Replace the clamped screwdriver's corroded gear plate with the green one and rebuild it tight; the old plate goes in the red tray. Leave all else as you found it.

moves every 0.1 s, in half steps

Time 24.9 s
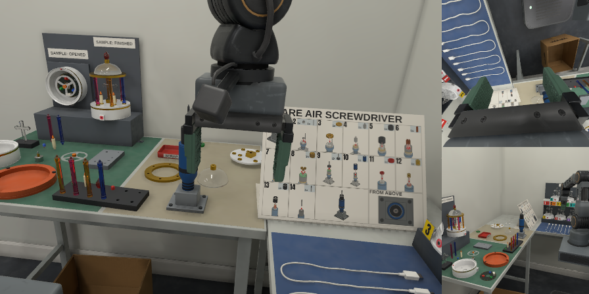C521 R508540335500600500401500510094e432466308

hold
B501500497
B503500488
B506500475
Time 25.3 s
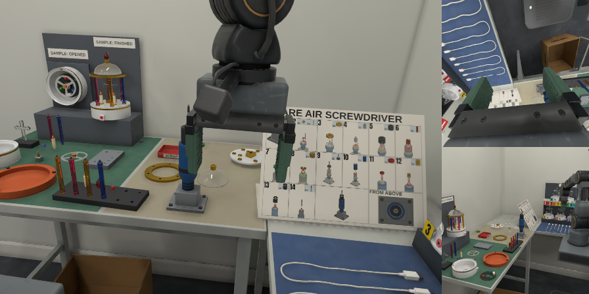C521 R509540334500600500401500512094e432466308

B509500461
B512499450
R500500498 B514499441
B516499434
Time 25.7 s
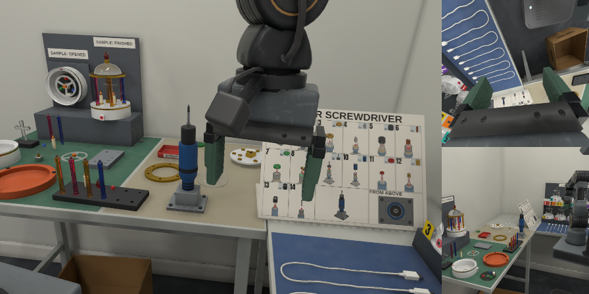C521 R516540325500600500404500527094e435466311

B517499428
B518499422
B519498419
B520498418
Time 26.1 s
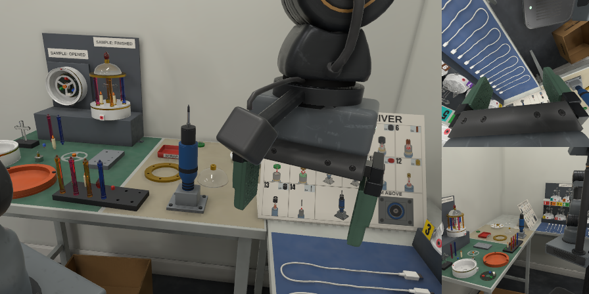C521 R523540309500600500412500548094e441466314

R502500500 B519498421
B518499426
B517499430
B516499437
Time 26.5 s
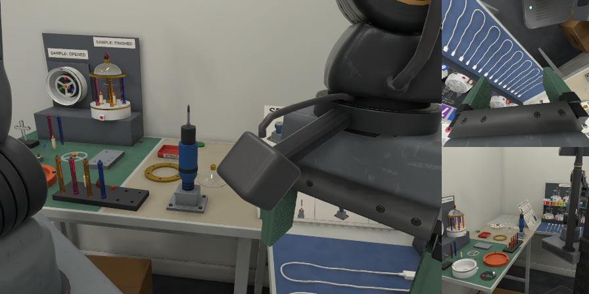C521 R527540294500600500424500566094e448466316

B513499445
B510499457
B507499469
R500500502 B505500481
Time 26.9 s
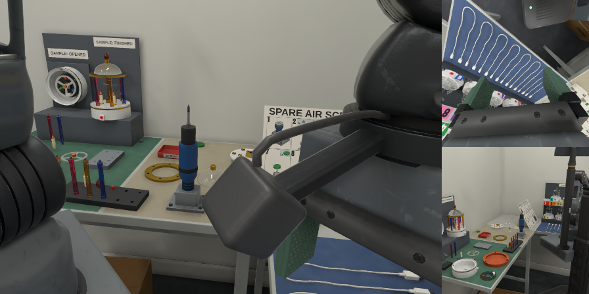C521 R527540285500600500433500574094e452466316

hold
R500500502
B500500503
B501500505
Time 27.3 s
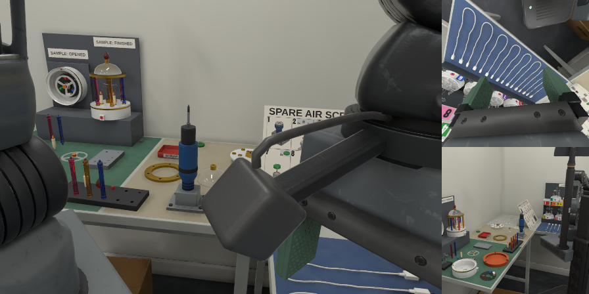C521 R527540286500600500433500574094e452466316

B502500507
B502500509
B502500511
B502500512
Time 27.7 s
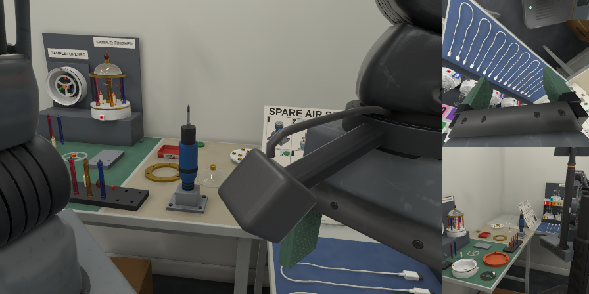C521 R529540289500600500431500572094e453466317

B502500513
B503500514
B503500516
B503500516
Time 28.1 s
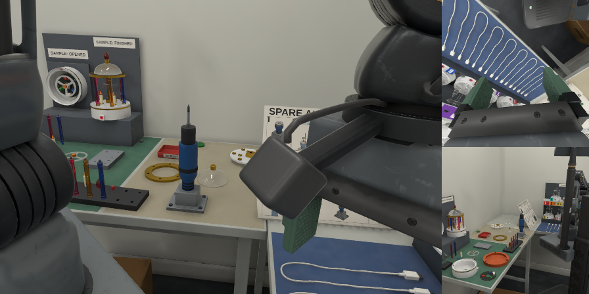C521 R531540294500600500428500569094e453466319

B503500517
B504500517
B504500518
B504500519
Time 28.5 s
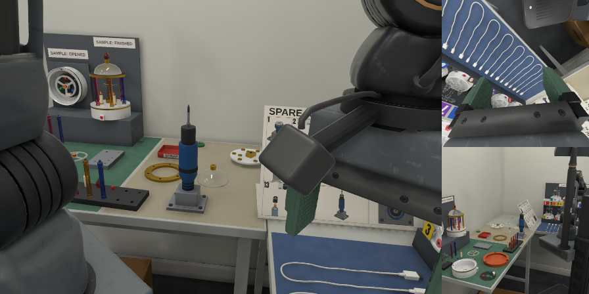C521 R532540300500600500425500566094e454466321

B503500519
B503500518
B503500517
B504500517
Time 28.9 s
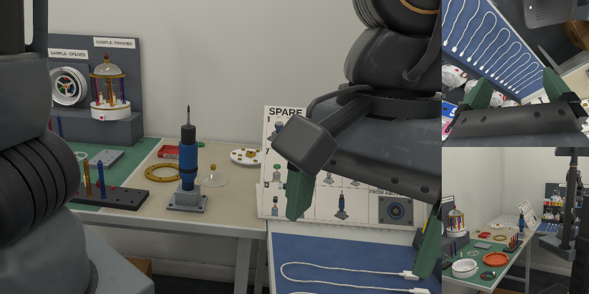C521 R534540306500600500421500562094e454466323

B503500516
B503500515
B503500514
B503500513
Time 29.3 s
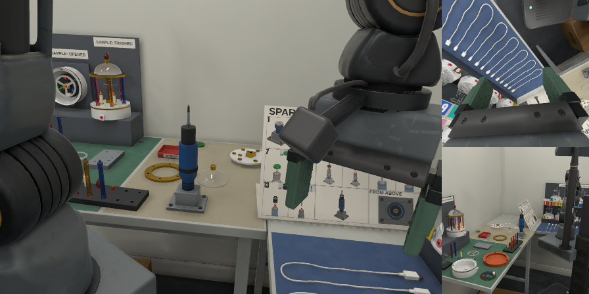C521 R535540312500600500419500558094e455466325

B502500511
B502500509
B501500508
B501500507
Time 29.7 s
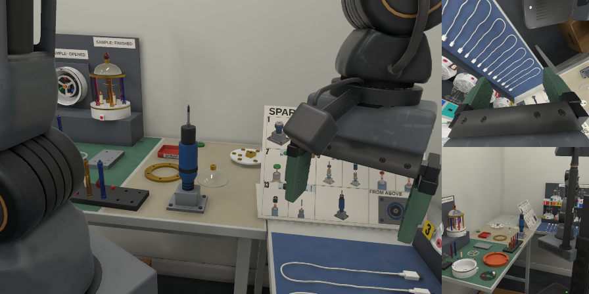C521 R535540315500600500417500556094e455466327

B501500505
hold
hold
hold
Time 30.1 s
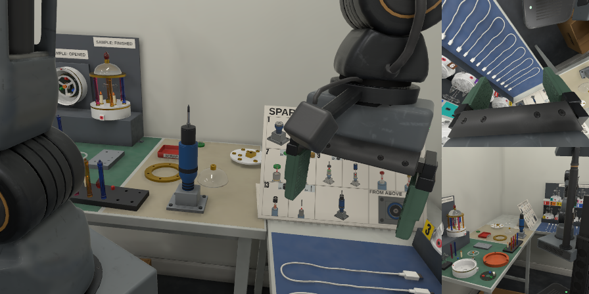C521 R535540316500600500417500555094e455466327

hold
hold
hold
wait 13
R500506500e500506500
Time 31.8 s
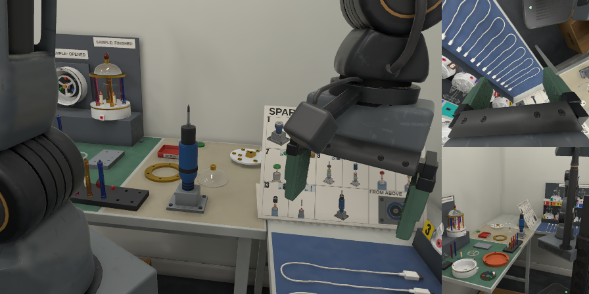C521 R535540316500600500417500555094e455466327

R500520500e500520500
R500536500e500536500
R500548500e502544500
R500554500e502544499
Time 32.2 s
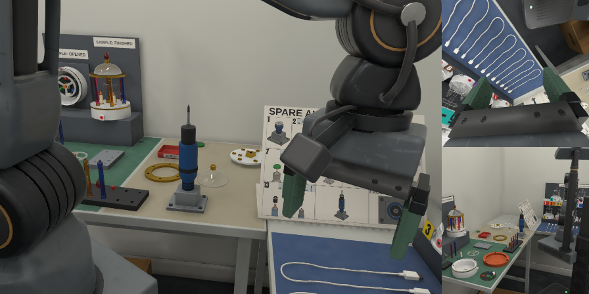C521 R535547316500600500417500555094e455472327

R500548500e502542500
R500544500e500542500
R500542500e500542500
R500542500e500542500
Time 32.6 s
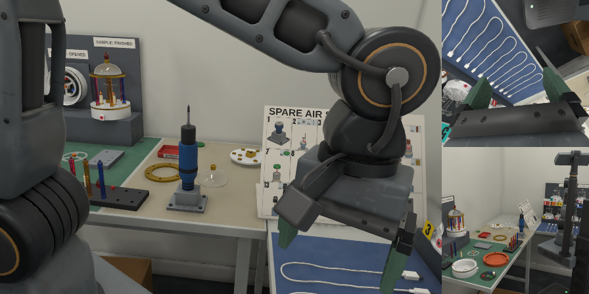C521 R535557316500600500417500555094e456481327

R500540500e500542500
R500538500e498542500
R500530500e496542501
R500516500e496528501
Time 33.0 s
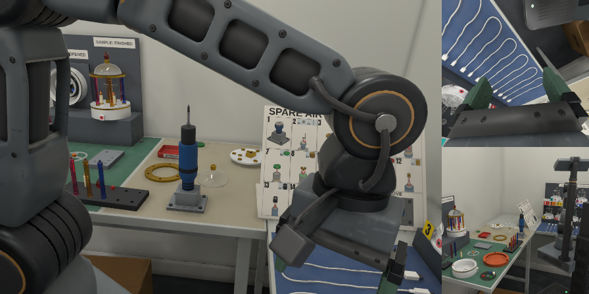C521 R536565316500600500417500555094e455490327

hold
hold
hold
hold
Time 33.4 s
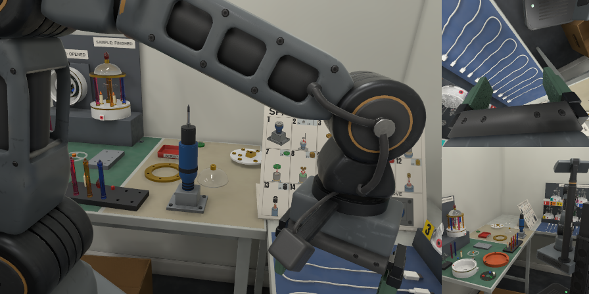C521 R535566316500600500417500555094e455491327

hold
B500500508
B500500524
R500500502 B500500544
B500500558
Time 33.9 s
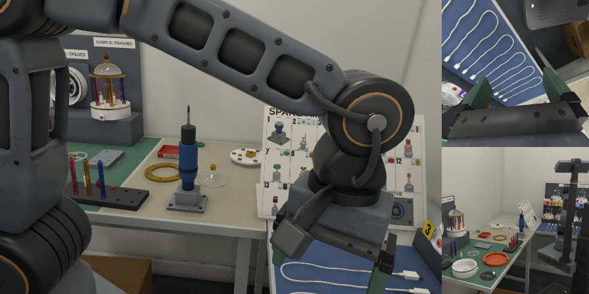C521 R535566322500600500414500550094e454491328

R500500502 B500500564
B500500561
B500500552
B500500535
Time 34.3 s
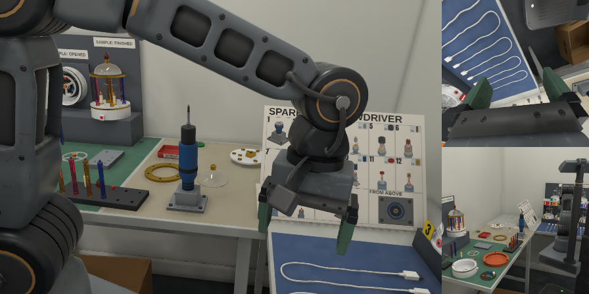C521 R533566339500600500406500534094e452491331

B500500516
B503500510
R500500498 B507500521
B512500541
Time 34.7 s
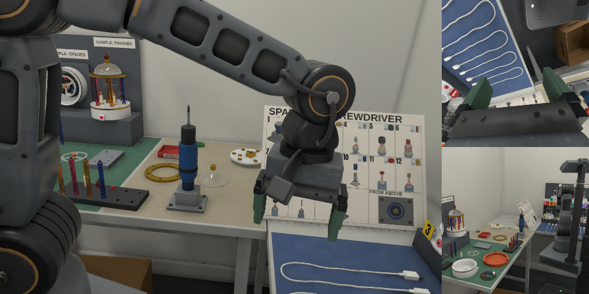C521 R532566345500600500405500530094e451491333

R500500502 B516501558
B519501568
B521501572
R500500502 B521501570
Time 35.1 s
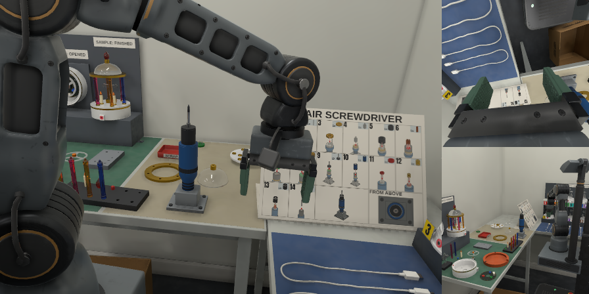C521 R527566370500600500401500512094e450491343

B519501565
R500500500 B516501555
B511501539
B506500521
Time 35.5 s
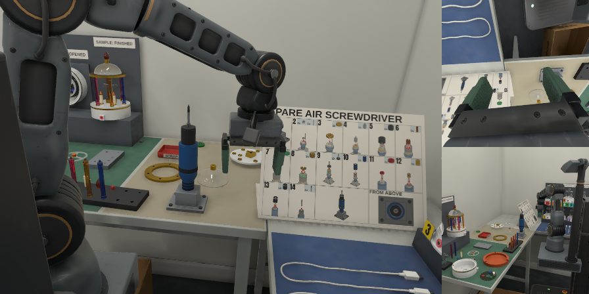C521 R519566391500600500400500496094e447491352

R500500498
R501500496
hold
hold
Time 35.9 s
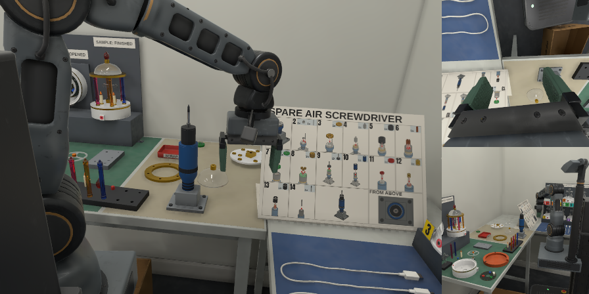C521 R518566392500600500400500495094e447491353

hold
R494484507500506500470
R486468515500516500500
R478454524500540500500
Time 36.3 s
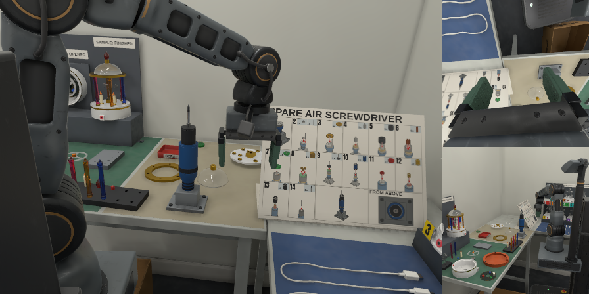C521 R517562393500600500400500500094e446491352

R475452527500564500500
R478458526500578500500
R481466520500576500500
R486476515500562500500
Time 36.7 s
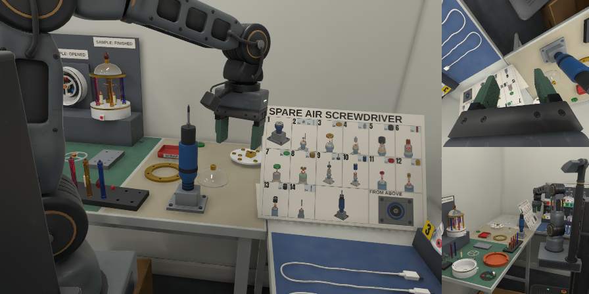C521 R512554398500600500412500548064e443491351

R489486510500542500500
R495494505501522502500
hold
R502500500500500500500
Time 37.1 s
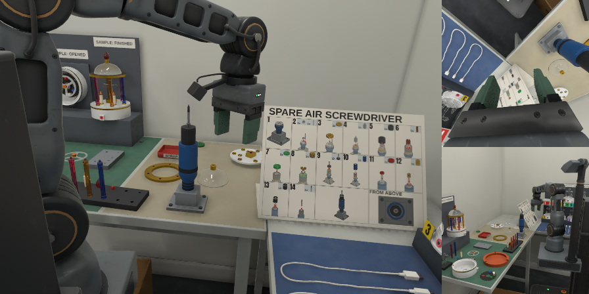C521 R511552399500600500424499565064e442491351

R500500500
hold
hold
hold
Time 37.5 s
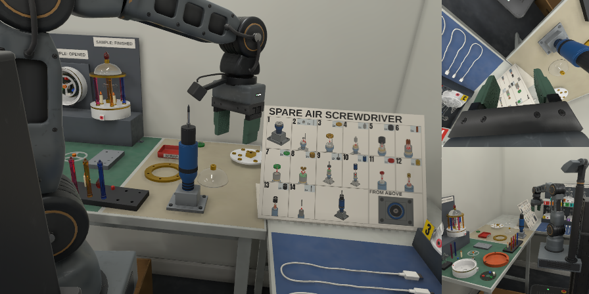C521 R511552399500600500423500564064e442491351

R500480502500508500500
R497460503500520500500
R492444508500544500500
R487438513500568500500
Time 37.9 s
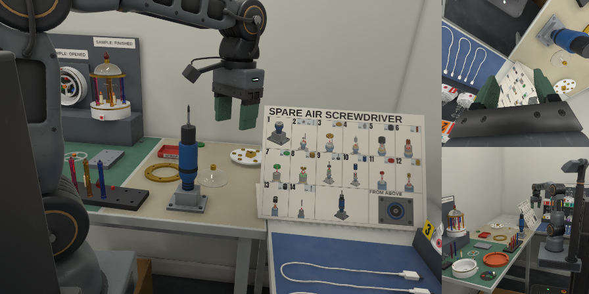C521 R510543401500600500440500580064e441490350

R483444519500584500500
R480454522500590500500
R475464527500592500500
R472470530500590500500
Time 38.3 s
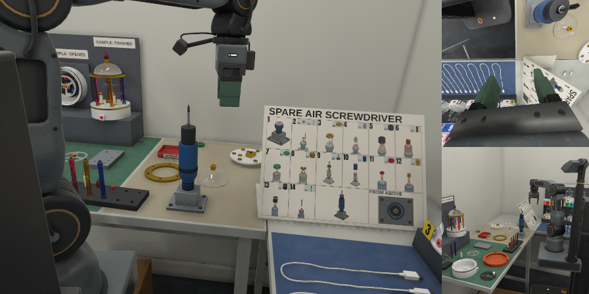C521 R505533405500600500500500600064e441490351

R469476534500590500500
R469484536502590500500
R467494535502588500500
R467500535500588500500
